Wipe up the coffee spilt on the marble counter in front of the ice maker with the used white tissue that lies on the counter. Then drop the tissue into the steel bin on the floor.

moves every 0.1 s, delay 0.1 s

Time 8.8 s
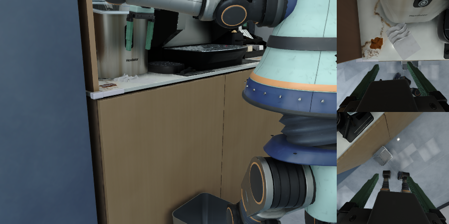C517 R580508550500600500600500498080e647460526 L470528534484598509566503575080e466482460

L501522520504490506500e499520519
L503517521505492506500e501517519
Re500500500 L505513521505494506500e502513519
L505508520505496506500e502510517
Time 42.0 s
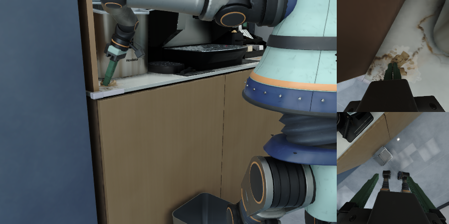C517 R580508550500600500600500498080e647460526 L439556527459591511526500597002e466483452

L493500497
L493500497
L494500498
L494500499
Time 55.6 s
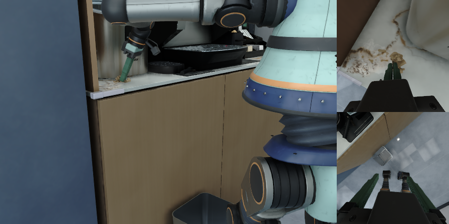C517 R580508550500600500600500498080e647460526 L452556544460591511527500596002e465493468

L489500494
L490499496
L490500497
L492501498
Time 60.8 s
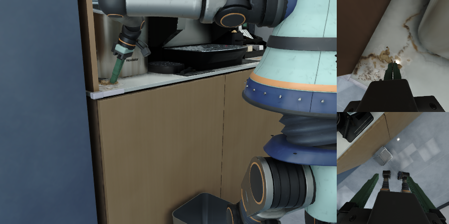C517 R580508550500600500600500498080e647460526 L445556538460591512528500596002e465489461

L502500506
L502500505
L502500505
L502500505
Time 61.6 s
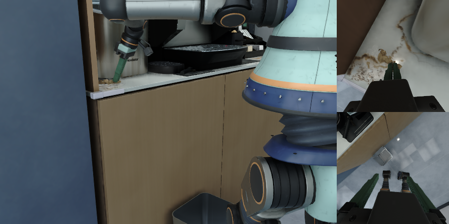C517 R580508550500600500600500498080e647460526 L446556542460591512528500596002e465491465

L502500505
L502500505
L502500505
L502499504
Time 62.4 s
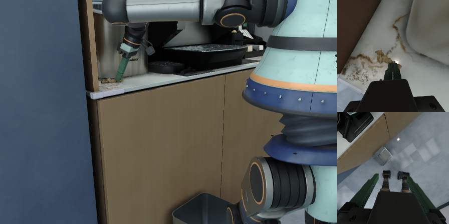C517 R580508550500600500600500498080e647460526 L448556546460591512528500596002e465494469

L502500503
L501500503
L501500503
L502500503
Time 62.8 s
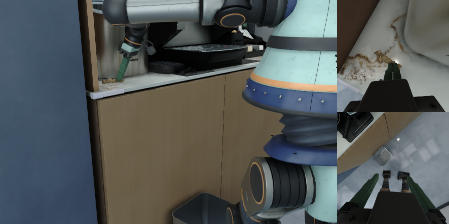C517 R580508550500600500600500498080e647460526 L449556547460591512528500596002e465494470

L502500503
L502500503
L502500502
L502500502
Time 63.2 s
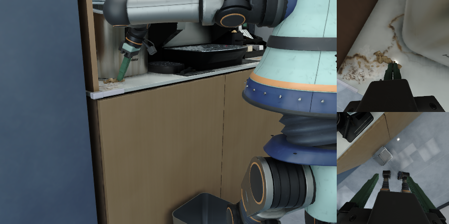C517 R580508550500600500600500498080e647460526 L449556549460591512528500596002e466495471

L502500503
L502500503
L501500503
L501500502
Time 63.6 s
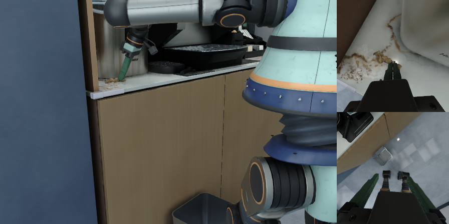C517 R580508550500600500600500498080e647460526 L450556550460591512528500596002e466496473

L502500502
L502500503
hold
hold
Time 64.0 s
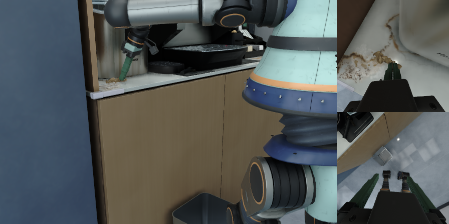C517 R580508550500600500600500498080e647460526 L451556551460591512528500596002e466496474

hold
L502500496
L504500493
L505500492
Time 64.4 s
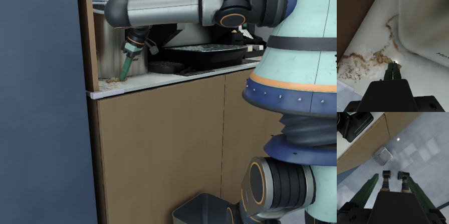C517 R580508550500600500600500498080e647460526 L451556550460591512528500596002e466496473

L505500492
L504500492
L504500492
L504500492
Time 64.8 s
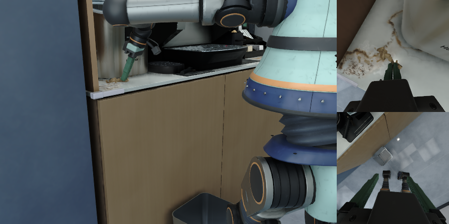C517 R580508550500600500600500498080e647460526 L453556547460591512528500596002e466494470

L503500491
L503500492
L502500493
L502500494
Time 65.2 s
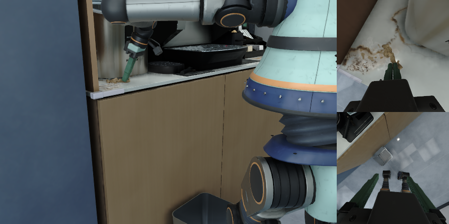C517 R580508550500600500600500498080e647460526 L455556544460591512528500596002e465493467

L501500494
L501500494
L501500494
L501500494
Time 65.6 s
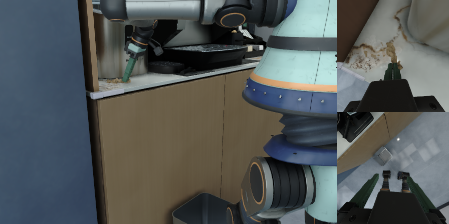C517 R580508550500600500600500498080e647460526 L455556541460591512528500596002e465491465

L500500494
L500500494
L500500494
L500500494
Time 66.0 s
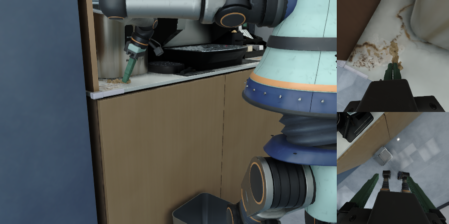C517 R580508550500600500600500498080e647460526 L455556538460591512528500596002e465490463

L500500494
L500500494
L499500495
L499500495
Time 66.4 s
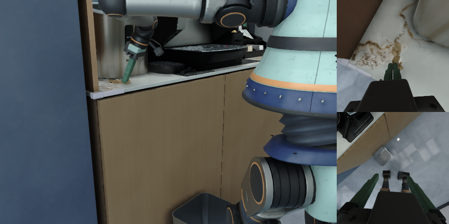C517 R580508550500600500600500498080e647460526 L456556536459591512528500596002e465488460

L499500495
L499500495
L499500495
L499500495
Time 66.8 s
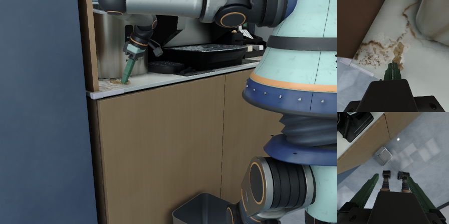C517 R580508550500600500600500498080e647460526 L455555534459591512528500596002e465487458

L499500495
L499500496
L499500496
L498500495
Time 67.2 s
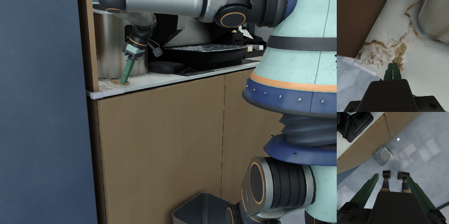C517 R580508550500600500600500498080e647460526 L455555532459591512528500596002e465486457

L498500495
L498500496
L497500496
L497500496
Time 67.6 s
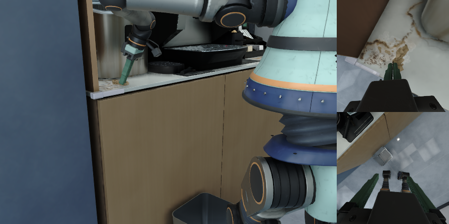C517 R580508550500600500600500498080e647460526 L454555530459591512528500596002e466484455

L497500496
L497500496
L497500495
L497500496
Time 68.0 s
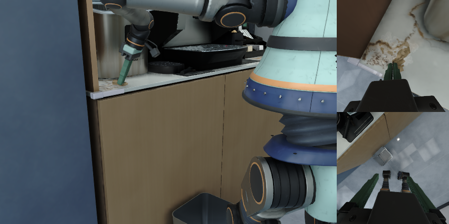C517 R580508550500600500600500498080e647460526 L452555528459591512528500596002e466483453

L497500496
L497500496
L497500496
L497500497
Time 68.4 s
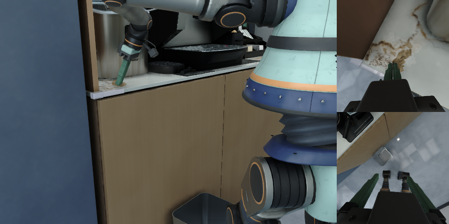C517 R580508550500600500600500498080e647460526 L451555526459591512528500596002e466482451

L497500497e500503495
L498500498e500503496
Le500500499
hold
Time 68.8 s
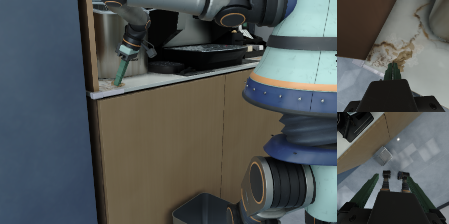C517 R580508550500600500600500498080e647460526 L450555525460591512528500596002e467482450

hold
L502491500
L505479501
L509466501
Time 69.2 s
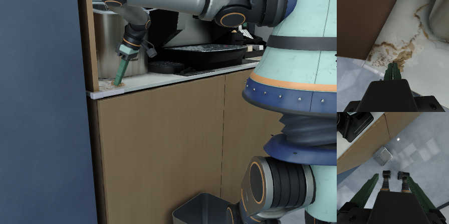C517 R580508550500600500600500498080e647460526 L450554525459591512528500596002e467482449

L514459502
L527464502499502499500
L541473502498505498500
L550485502498507498500
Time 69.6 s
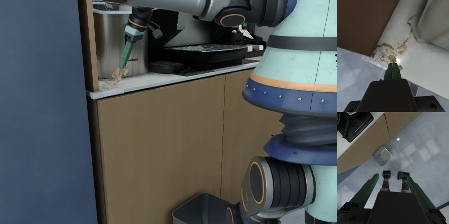C517 R580508550500600500600500498080e647460526 L458539526460591512530500596002e467482449

L552496502498507497500
L554500502497507497500
L554501502497507497500
L554504502498507497500
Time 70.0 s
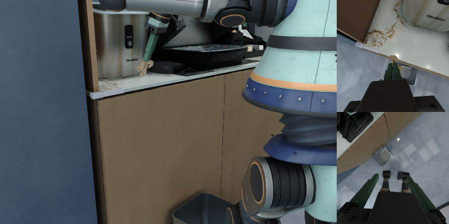C517 R580508550500600500600500498080e647460526 L480535527465593513539502592002e465486458

L552509502498507497500
L548519503497508496500
L543530505497508496500
L534540506498508496500
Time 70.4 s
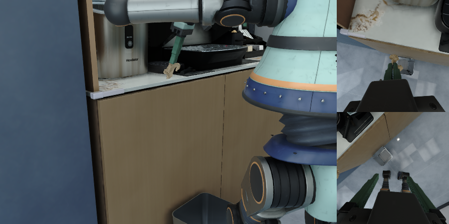C517 R580508550500600500600500498080e647460526 L503539528470595513550503587002e466495475

L526546507498508497500
L519549507498507497500
L516550507499506497500e506517508
L514551507499506497500e506516507
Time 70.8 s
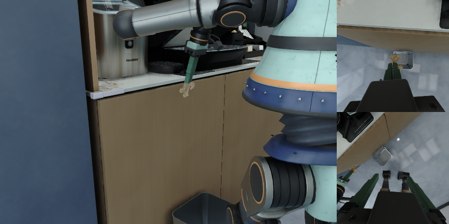C517 R580508550500600500600500498080e647460526 L514558531476596513559504581002e470505484

L514551507499507497500
L514551507498507497500
L514550507498506497500
L514550507499506497500
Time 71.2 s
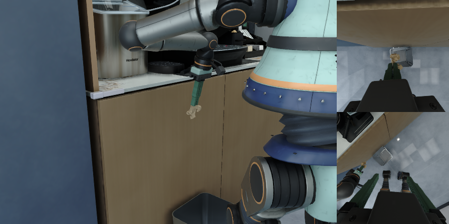C517 R580508550500600500600500498080e647460526 L520581534481597512567504574002e473514488

L514550507499506497500
L514551507499506497500
L514550507499506498500e516522509
L514550507499507498500e518521510
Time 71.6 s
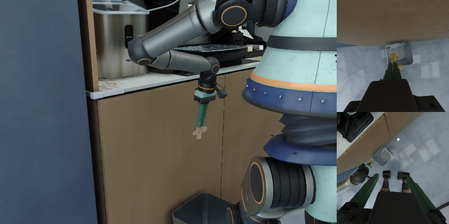C517 R580508550500600500600500498080e647460526 L526603538486598511573503568002e479525491

L514549508499507497500
L513551507498506497500
L513550507498506498500
L514550507499506498500
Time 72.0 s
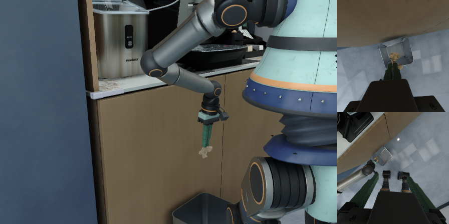C517 R580508550500600500600500498080e647460526 L532626541491599509579502561002e489535495

L513548507499506497500
L510540506499505498500
L508531504500504499500e523512507
L504517503
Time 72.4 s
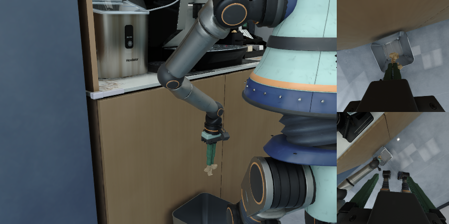C517 R580508550500600500600500498080e647460526 L537646543495600507585501553002e501544498

hold
L500500500
hold
L500499500499500500500
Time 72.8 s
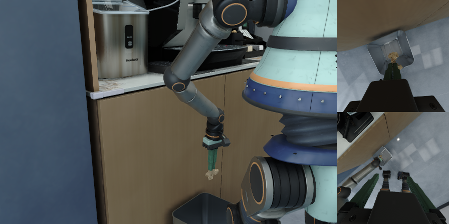C517 R580508550500600500600500498080e647460526 L539651544495600508585500552002e505546499

hold
hold
hold
hold
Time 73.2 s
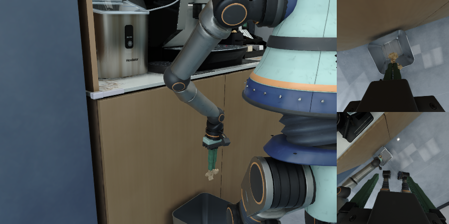C517 R580508550500600500600500498080e647460526 L539651544495600507585500552002e505546499

hold
hold
hold
hold
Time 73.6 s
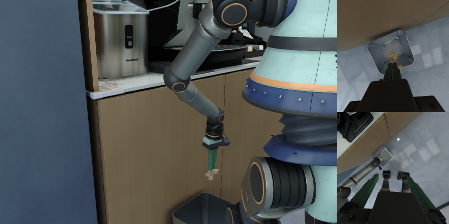C517 R580508550500600500600500498080e647460526 L539651544495600507585500552002e505546499

hold
L499500500500500500540
L499500500500500500540
L500501500500500500540
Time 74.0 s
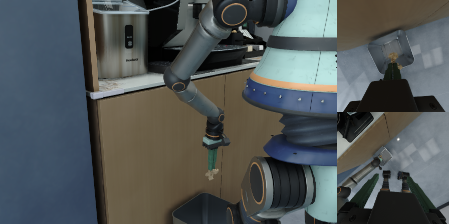C517 R580508550500600500600500498080e647460526 L539651544495600507585500552002e505546499

L500501500500500500540
L500500500500500500540
L500499500500500500540
L500500500500500500540
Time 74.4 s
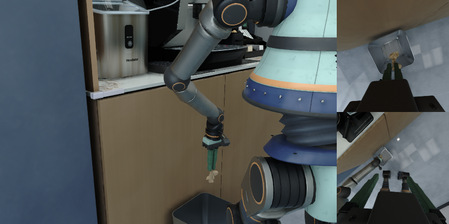C517 R580508550500600500600500498080e647460526 L538651544495600507585500552011e505546499

L500500500500500500539
hold
hold
hold
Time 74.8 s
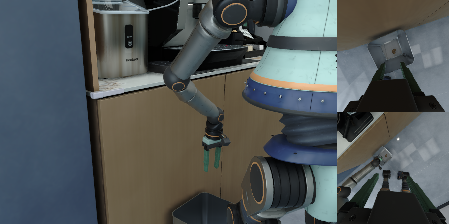C517 R580508550500600500600500498080e647460526 L539651544495600507585500552047e505546499

hold
L500496499
L500490496
L500482493
